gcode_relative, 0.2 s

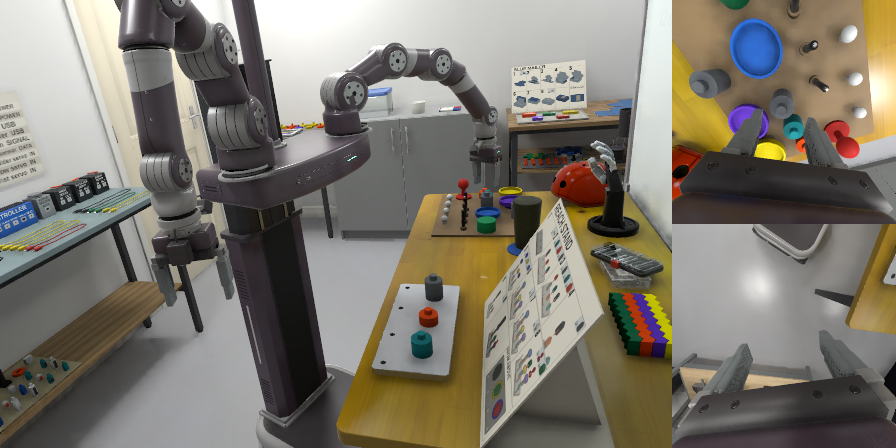R 173 -443 983, 0 -1 -100, 78 62 0, 94. L 269 651 847, 1 0 -100, -98 22 -1, 58. Base. Camera 838 -824 1364, -61 70 -37, 79 60 -13

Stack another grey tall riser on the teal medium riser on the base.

T2 G91 G1 X-1.0 Y3.6 Z-2.9
